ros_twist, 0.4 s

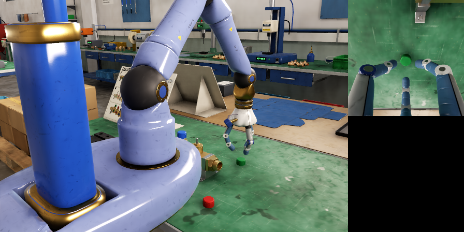R 488 -6 64, 0 0 -100, 51 86 0, 45, tips 0 -30 146, 27 15 146, -27 15 147. Base. Camera -403 -548 506, 68 67 -30, 69 -72 -3

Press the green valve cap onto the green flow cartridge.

twist: {linear: {x: -0.003, y: -0.001, z: -0.079}, angular: {x: 0.00, y: 0.00, z: 0.00}}
gripper: {position: 0.031}
thumb: {thumb_x: 0.000, thumb_y: 0.017, thumb_z: 0.000}
index: {index_x: -0.010, index_y: -0.006, index_z: 0.000}
middle: {middle_x: 0.013, middle_y: -0.008, middle_z: 0.000}
cmd_vel: {linear: {x: 0.000, y: 0.000}, angular: {z: 0.000}}
